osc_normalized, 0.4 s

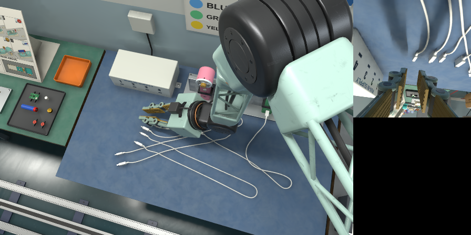R 743 -580 68, 79 -9 -60, 12 99 0, 24. Base. Camera 480 -255 1060, 15 -31 -94, -97 -21 -9

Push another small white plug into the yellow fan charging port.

[0.001, -0.062, -0.064, 0.002, 0.001, -0.201, 0.73, 0.000, 0.000, 0.000]
